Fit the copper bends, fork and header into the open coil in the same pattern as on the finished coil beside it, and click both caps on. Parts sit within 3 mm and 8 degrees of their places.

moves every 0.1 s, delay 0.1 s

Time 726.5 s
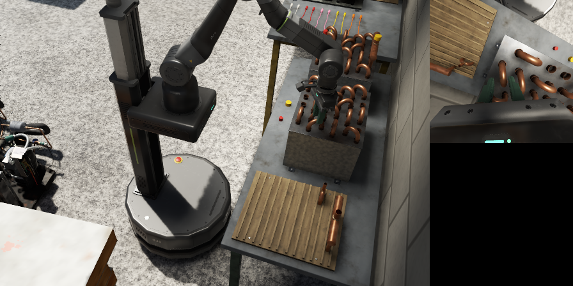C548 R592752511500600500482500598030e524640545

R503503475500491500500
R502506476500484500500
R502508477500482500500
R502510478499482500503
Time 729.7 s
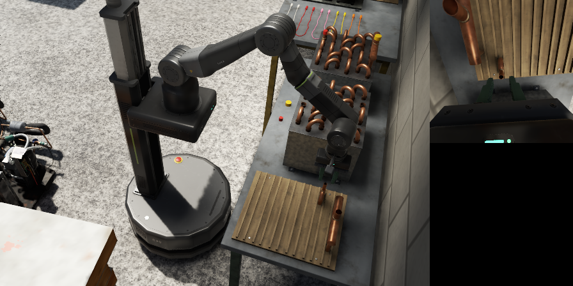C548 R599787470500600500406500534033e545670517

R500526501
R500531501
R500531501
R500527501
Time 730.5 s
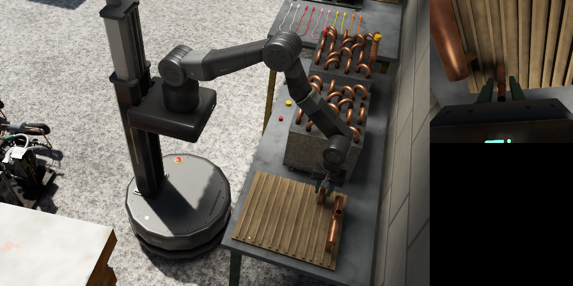C548 R599807470500600500406500534033e552682514

hold
R500499500500500500467
hold
hold
hold
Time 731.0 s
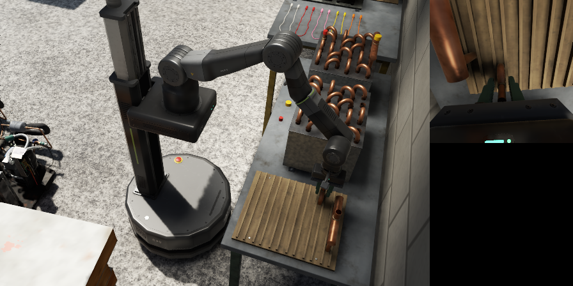C548 R599807470500600500406500534018e552682514

hold
R499499501
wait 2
R499493501
R499486501
R499476501
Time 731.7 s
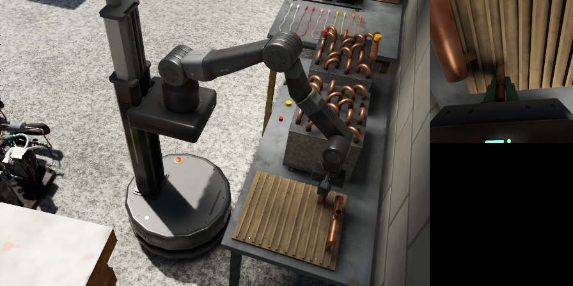C548 R599806470500600500406500534016e551680514

R499467502
R499457504
R499450507
R498448511
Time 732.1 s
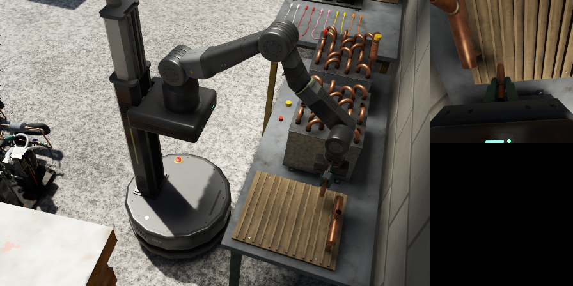C548 R599790471500600500406500534016e545669518

R498448515
R497450520
R497452524
R496455529
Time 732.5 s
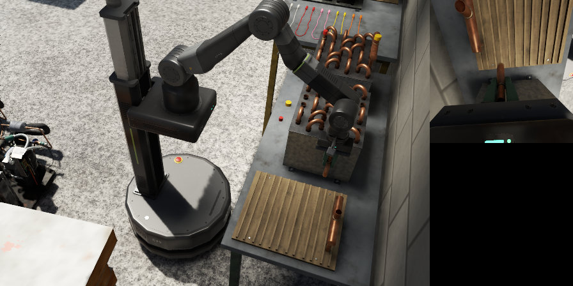C548 R598768478500600500406500534016e537655526

R495459533
R495462537
R495466541
R494471544
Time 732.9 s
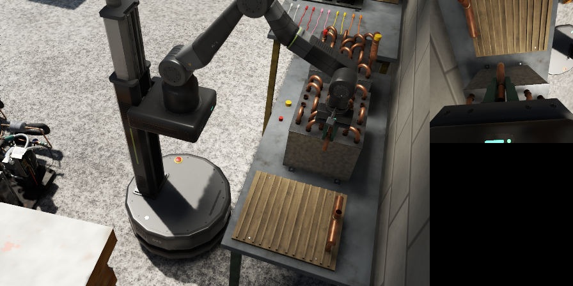C548 R596750493500600500406500534016e527643538

R493475546
R493480548
R493484550
R493490552
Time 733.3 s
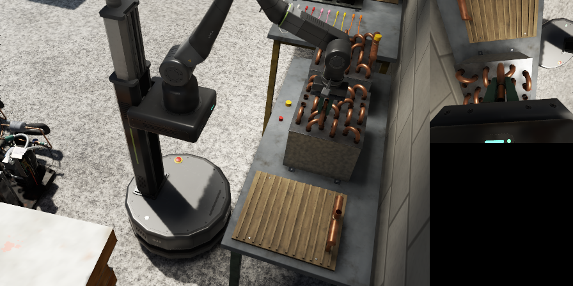C548 R593740514500600500406500534016e518636549

R493495552
R493502552
R493508551500500500500
R494517546
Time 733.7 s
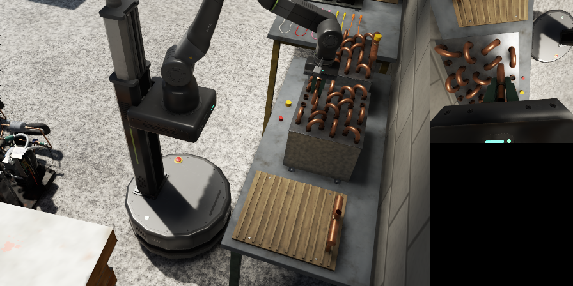C548 R590740537500600500406500534016e514633558

R494524538
R496525524
R498522511
R499516503
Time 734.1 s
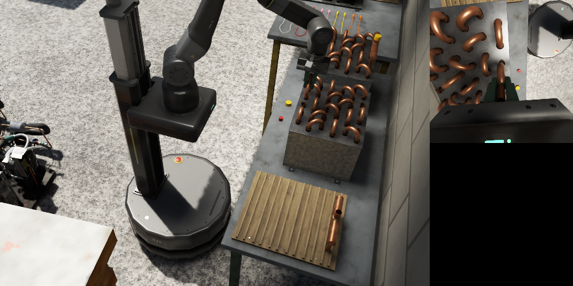C548 R589750551500600500406500534015e517634563

R498510500
R498504500
hold
R499499500
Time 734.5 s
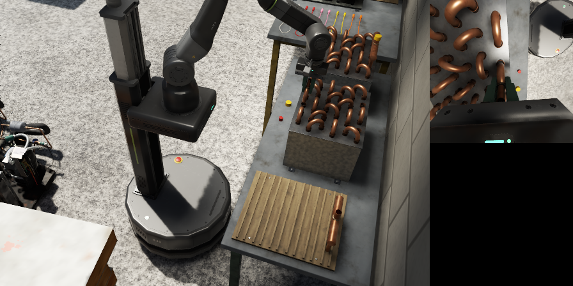C548 R588754551500600500406500534015e519635563

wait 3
R499499499
R498499498
hold
hold
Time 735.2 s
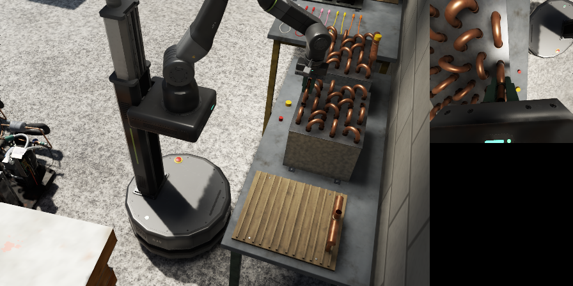C548 R588754551500600500406500534015e519635563

R499499500
hold
R499500500502500499500
R499503499504500498500
R499506498505500498500
R498509499
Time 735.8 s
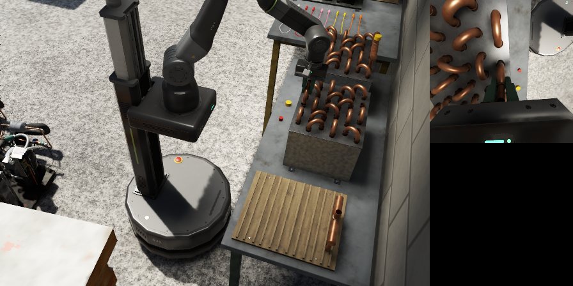C548 R588756551502600505406500534015e519636562

R498510500
R499510501
R498508500
hold
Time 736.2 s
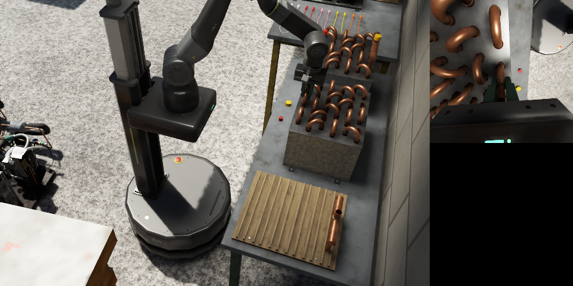C548 R588760551502600505406500534016e521637562

hold
R498501499500500501516
hold
hold
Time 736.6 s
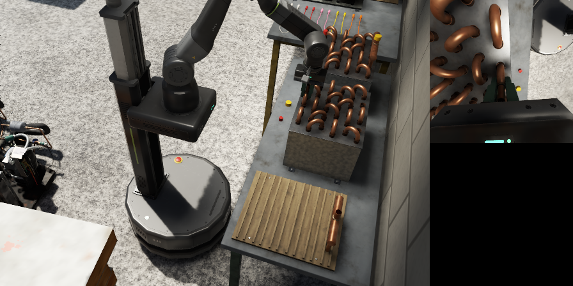C548 R588760551501600505406500534030e522637562

R499500500
hold
hold
hold
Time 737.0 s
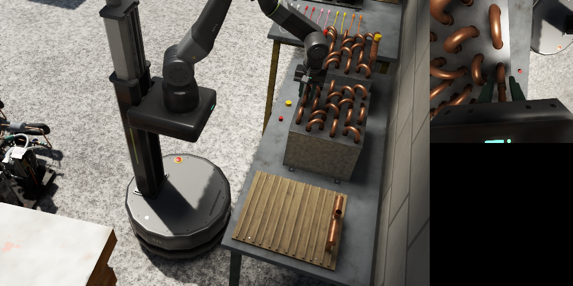C548 R588760551501600505406499534032e522637562

R499493500
R499485500
R498475500
R499467499
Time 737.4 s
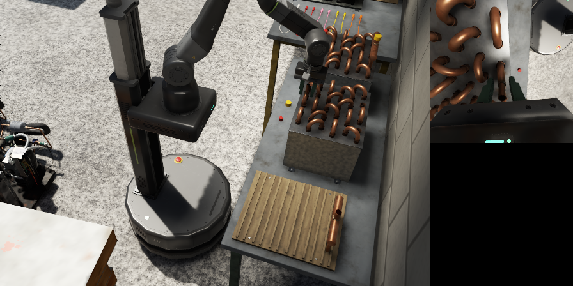C548 R588754551501600505406500534032e518635562

R500466497
R500471493
R501480480
R502488464
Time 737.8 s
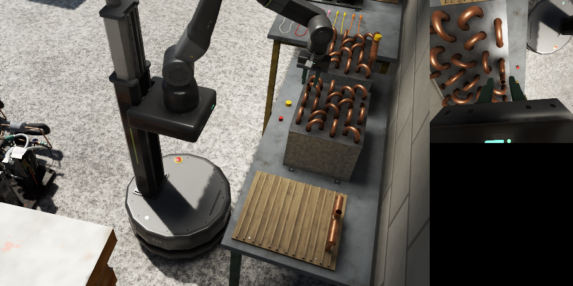C548 R589742547501600505406500534032e512632560

R504496452
R505502447500500500503
R505505445
R505507445499500500507
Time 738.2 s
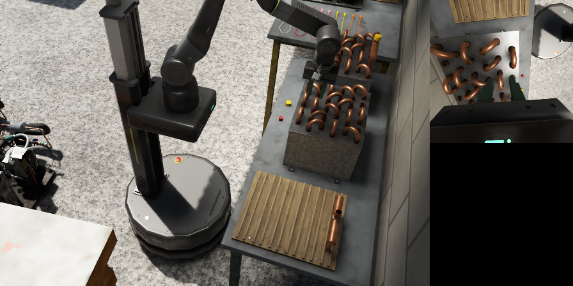C548 R591742527501600506406499534034e515634553

R504509446
R504510446498500500505
R504511446
R505512447498500500500
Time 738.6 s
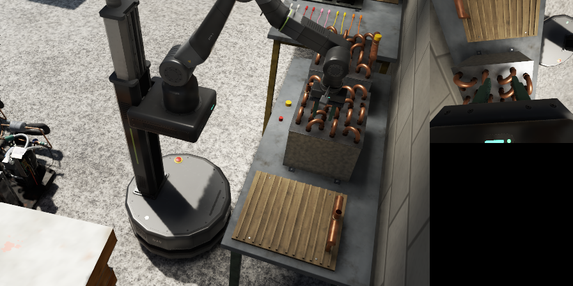C548 R594747500501600504406499534044e525641539

R505513447498500500500
R504514447498500500500
R504515447498500500500
R505515448498500500500
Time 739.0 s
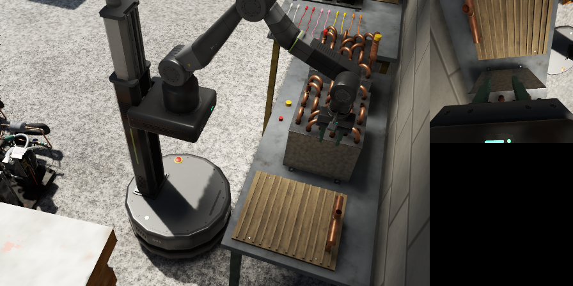C548 R597753476500600502406500533044e532651526

R505516449498500500500
R505518449
R504520450
R504521451
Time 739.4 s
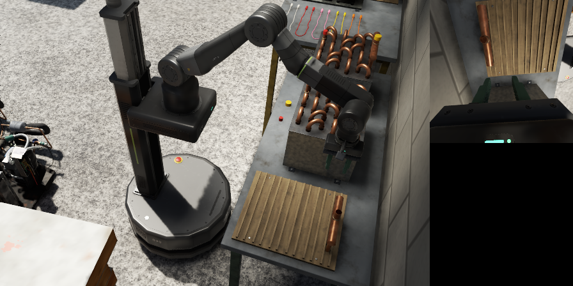C548 R599760456500600501406500533044e537661516

R504524453
R504526458
R503526472499500500500
R501524486
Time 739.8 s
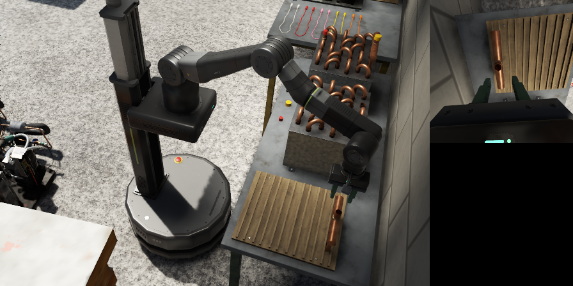C548 R601773435500600501406500533044e543682500

R501517496
R500510500
R499504501
hold
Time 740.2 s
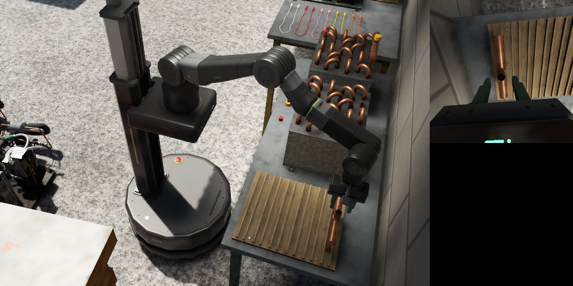C548 R602779434500600500406500533044e544686499

hold
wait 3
R500499503
hold
hold
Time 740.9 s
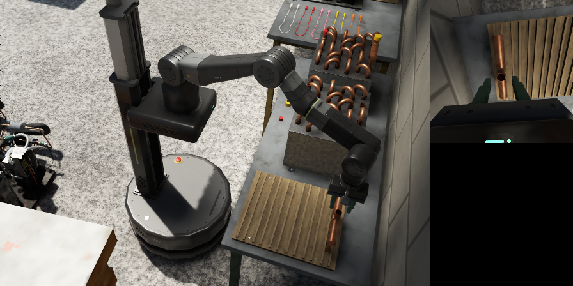C548 R602779434500600500406500533044e544686499

hold
R500507501
R500516501
R500526502
R500530502
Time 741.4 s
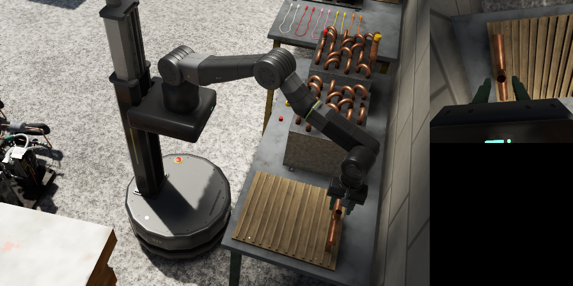C548 R602784434500600500406500533044e546690498

R499531501
R500527501
R499519501
R500510501
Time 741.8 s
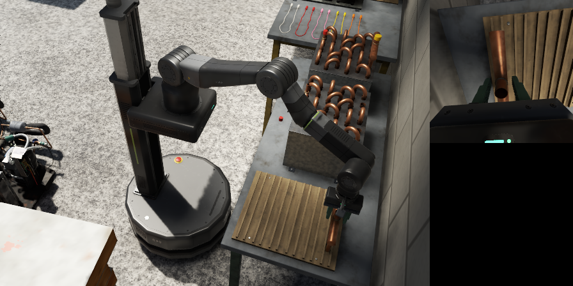C548 R602797434500600500406500533044e548697497

R499504501
hold
hold
R500498501500500500460
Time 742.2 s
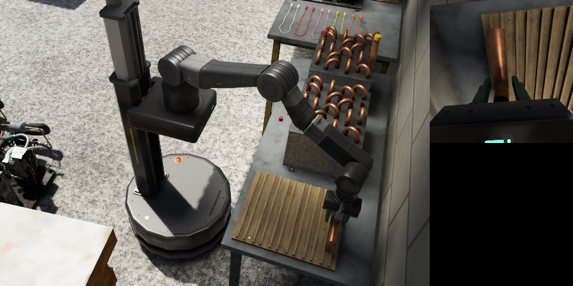C548 R602799434500600500406500533044e548697497

R500498501500500500460
R499499501500500500460
hold
R499499501500500500473
hold
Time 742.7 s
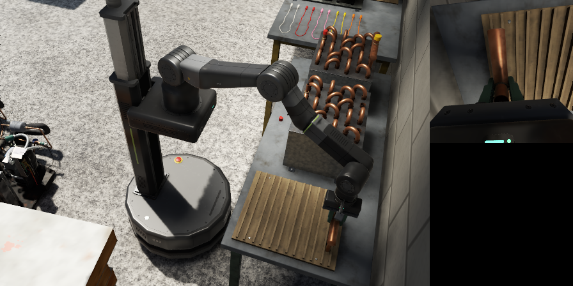C548 R602799434500600500406500533027e548697497

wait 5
R500493502
R500485502
R500474501
R500465502
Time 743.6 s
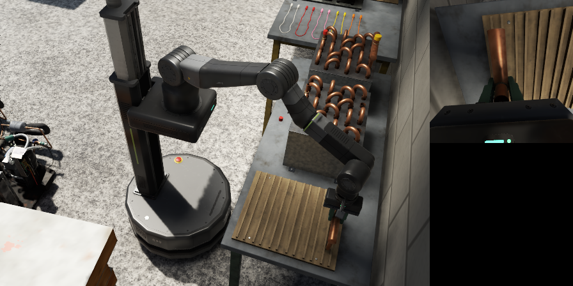C548 R602795434500600500406500533027e547696497

R501454506
R503448510
R505447514
R506449517
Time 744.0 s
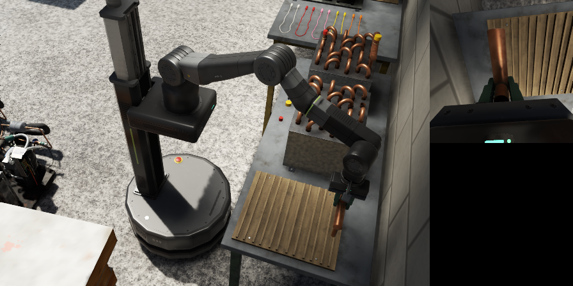C548 R603775437500600500406500533027e545685500

R507450522
R509453527
R511456532
R513460535
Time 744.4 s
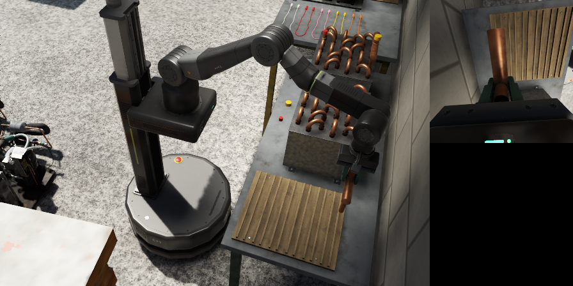C548 R607755447500600500406500533027e542673508

R514464538
R515468541
R516471544
R517475546
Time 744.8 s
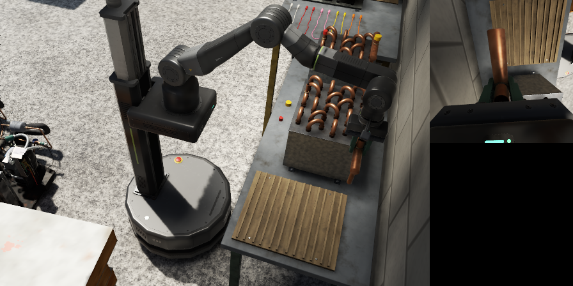C548 R614738467500600500406500533027e541662522

R518479547
R518483547
R518487549
R518490550
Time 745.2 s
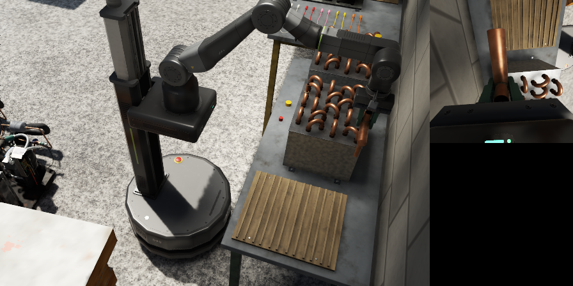C548 R622731488500600500406500533027e542658533

R518494550
R518499549
R519504549
R518508549
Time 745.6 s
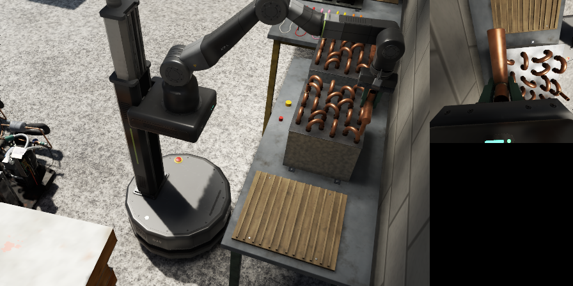C548 R631731510500600500406500533027e545658544

R516515545
R514522538
R509524525
R504522512
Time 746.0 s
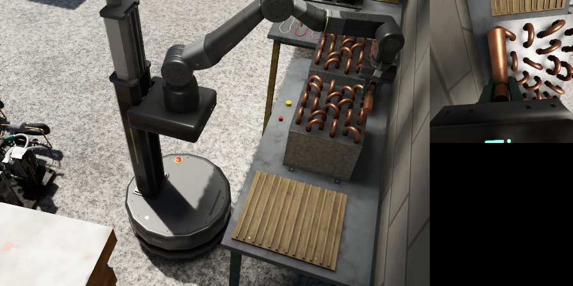C548 R637740527500600500406500533027e550662551

R500515503
R499509500
R498504500
hold
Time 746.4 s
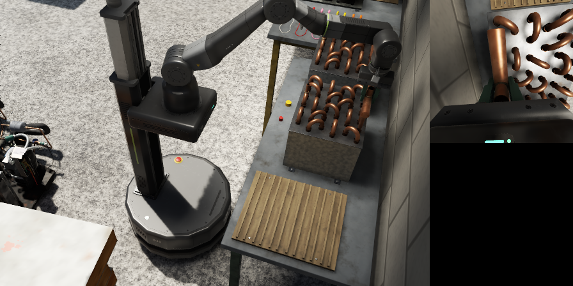C548 R637745527500600500406500533027e551663552

hold
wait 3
R498498498
hold
hold
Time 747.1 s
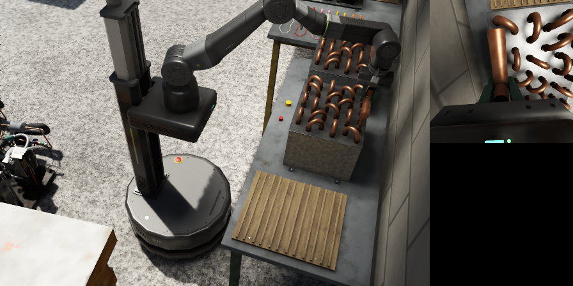C548 R637745527500600500406500533027e551663551

hold
R499503500
R499507501
R499509501
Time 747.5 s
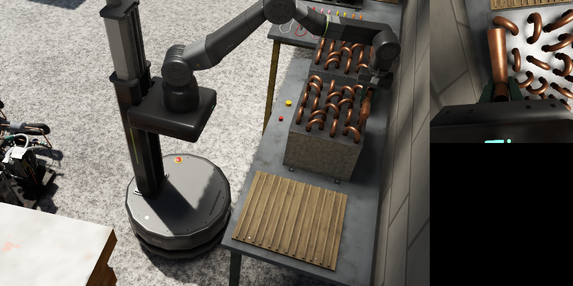C548 R637747527500600500406500533027e551664552

R499509500
R499508500
R499507500
R498503500
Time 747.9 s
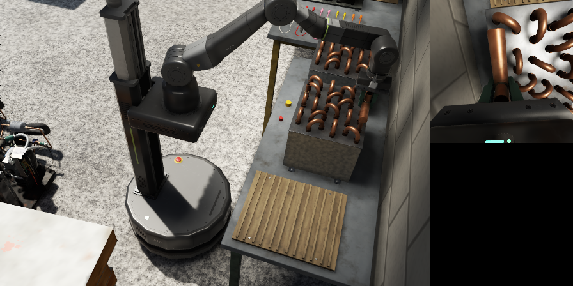C548 R637751527500600500406500533027e552665552

hold
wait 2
R499501500500500500517
hold
hold
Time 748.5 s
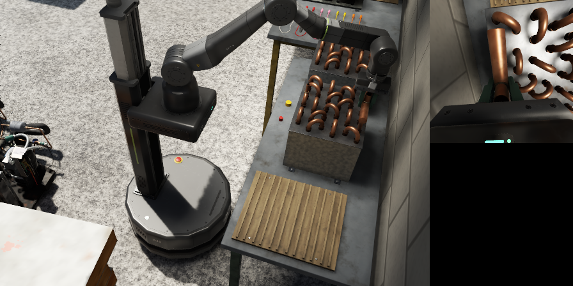C548 R637752527500600500406500533035e552665552

hold
hold
hold
hold
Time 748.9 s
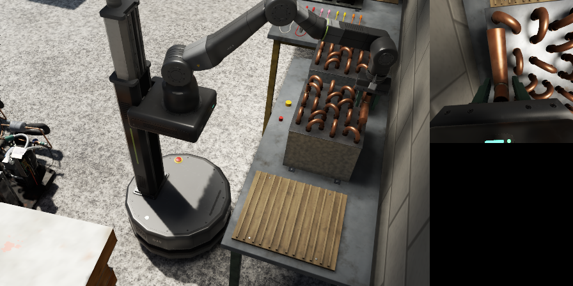C548 R637752527500600500406500533044e552665552

hold
R499493499
R499486499
R498476500
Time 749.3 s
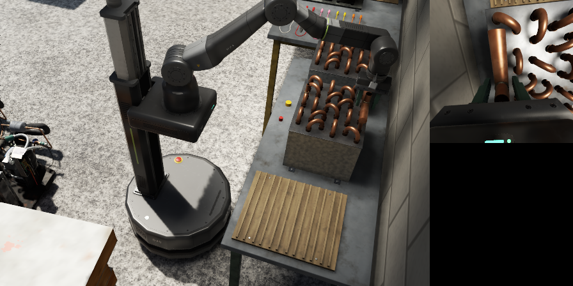C548 R637749527500600500406500533044e552664552

R498467501
R497459502
R493458504500501500500
R483464512500506500500
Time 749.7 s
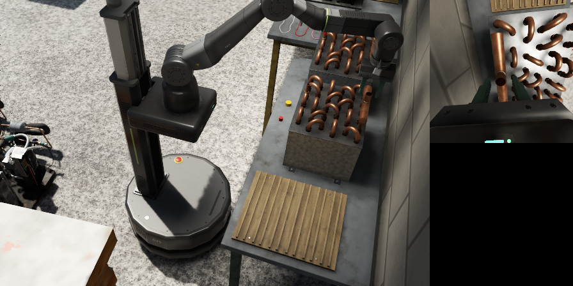C548 R637735528500600500406500534044e549661552

R474474520500511500500
R468484526500515500500
R465492527500518500497
R464500528500519500500
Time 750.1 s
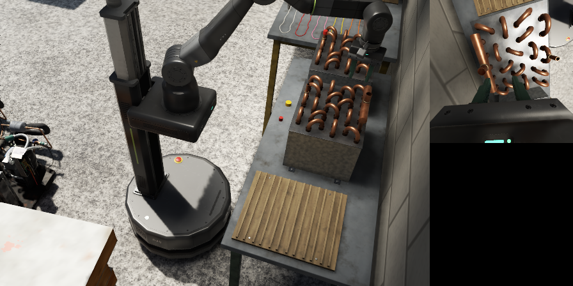C548 R623725538501600500416501554044e534646558

R464504528500518500500
R465509527500518501500
R465512527501518501500
R466516526501518500500
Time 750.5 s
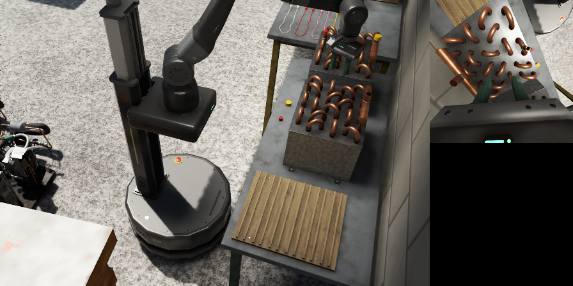C548 R610729549500600499431500573041e525639561

R467518525500518500500
R469522524500518500500
R471525523500519500500
R472527522500519500500
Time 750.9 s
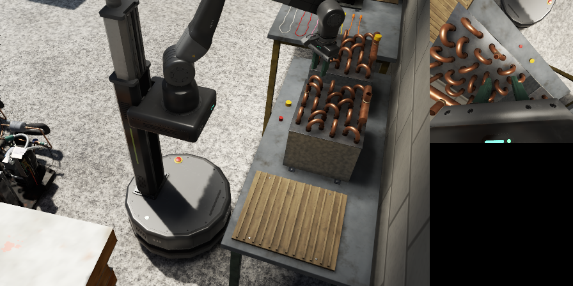C548 R596738560500600499454501589041e516634566

R473529520501518500500
R475532518501518500500
R477535517500518500500
R480537516500518500500
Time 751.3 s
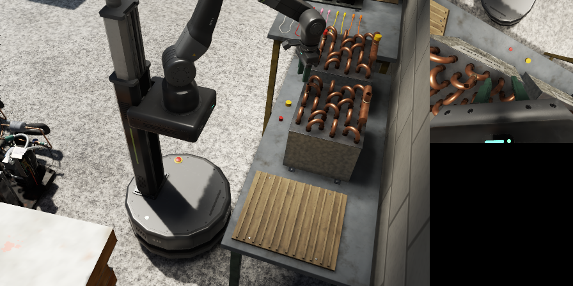C548 R583754570500600499484501599041e514634571

R482538514500518500500
R484540511501518500500
R486541510501518500500
R489542507500519500500
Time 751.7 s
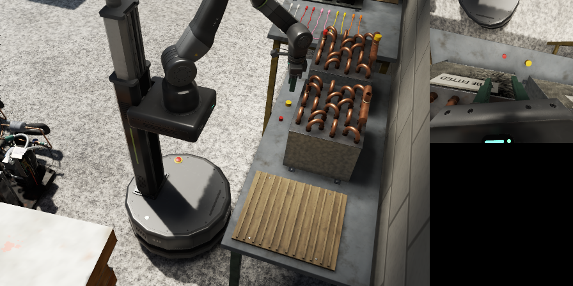C548 R577772575500600500512500599041e522639576

R491543506500518500500
R493544505500513500500
R495544503500508500500
R497538501501504499500
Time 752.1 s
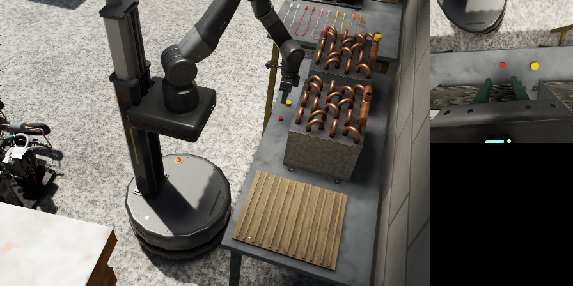C548 R574792577499600499533501595041e535649582

R498529500
R499518499500500500500
R499511499
R499505500
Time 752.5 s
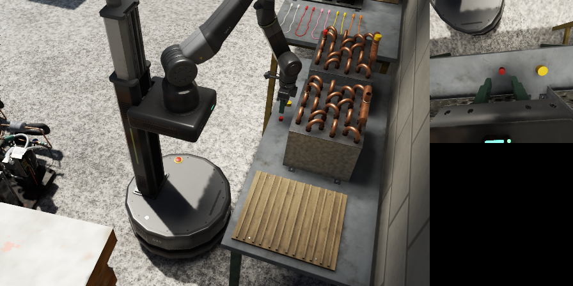C548 R574801577500600500534501594041e542656584

hold
hold
hold
R499505499
R499512499
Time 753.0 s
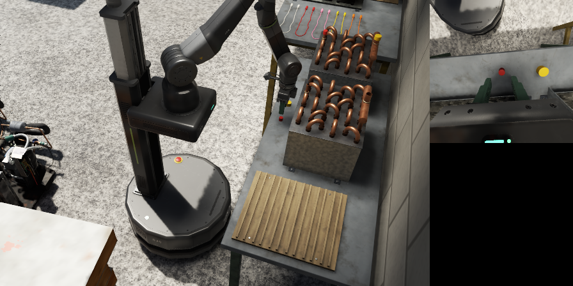C548 R574802578500600500534500594041e542657584

R499519500
R499524501
R499524500
R498519500
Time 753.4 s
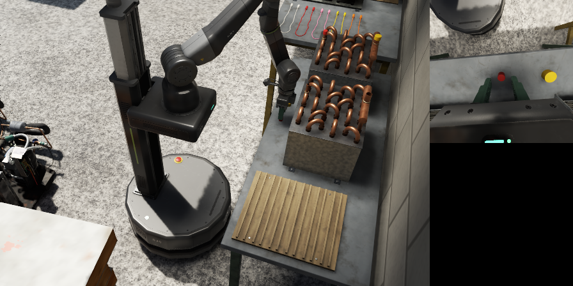C548 R574813578499600500534501594041e549665587

R499512500
R499507500
R499503499
hold
